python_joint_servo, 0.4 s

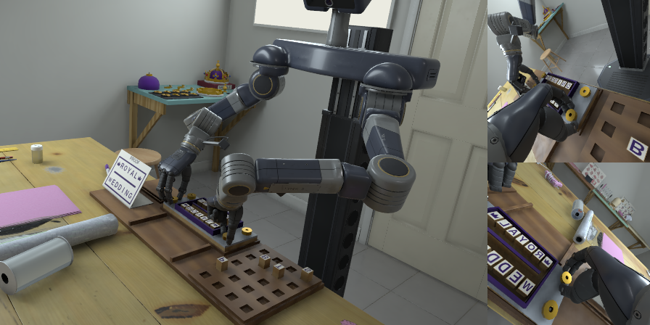R joints 61 52 -95 117 25 -74 46, 461 -151 52, 6 1 -100, 99 14 6, 25, tips 16 28 124, 24 67 125, 6 68 125, -9 41 57, -22 40 52. L joints 32 71 -85 68 111 -87 -90, 468 95 52, -3 -5 -100, 53 84 -5, 25, tips 16 -28 124, 24 -68 126, 6 -67 125, -9 -41 57, -22 -40 52. Torso joints 488. Base. Camera 1062 742 530, -66 -69 -32, -74 66 10
right.servo_j([1.060, 0.911, -1.657, 2.045, 0.432, -1.294, 0.811])
right.gripper.move(0.025)
right.move_thumb(0.016, 0.028, 0.124)
right.move_index(0.024, 0.067, 0.125)
right.move_middle(0.006, 0.068, 0.125)
right.move_ring(-0.009, 0.041, 0.057)
right.move_little(-0.022, 0.040, 0.052)
left.servo_j([0.566, 1.241, -1.476, 1.180, 1.931, -1.512, -1.566])
left.gripper.move(0.025)
left.move_thumb(0.016, -0.028, 0.124)
left.move_index(0.024, -0.068, 0.126)
left.move_middle(0.006, -0.067, 0.125)
left.move_ring(-0.009, -0.041, 0.057)
left.move_little(-0.022, -0.040, 0.052)
torso.move(0.488)
base.move(0.000, 0.000, 0.000)

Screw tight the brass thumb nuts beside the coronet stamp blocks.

right.servo_j([1.142, 1.177, -1.691, 1.851, 1.260, -0.874, -0.160])
right.gripper.move(0.026)
right.move_thumb(0.015, 0.026, 0.124)
right.move_index(0.024, 0.067, 0.126)
right.move_ring(-0.009, 0.040, 0.059)
right.move_little(-0.021, 0.039, 0.054)
left.servo_j([0.855, 1.197, -1.581, 1.571, 1.706, -1.047, -0.847])
left.gripper.move(0.026)
left.move_thumb(0.016, -0.027, 0.124)
left.move_index(0.023, -0.069, 0.126)
left.move_middle(0.006, -0.068, 0.125)
left.move_ring(-0.009, -0.041, 0.058)
left.move_little(-0.021, -0.041, 0.052)
torso.move(0.487)
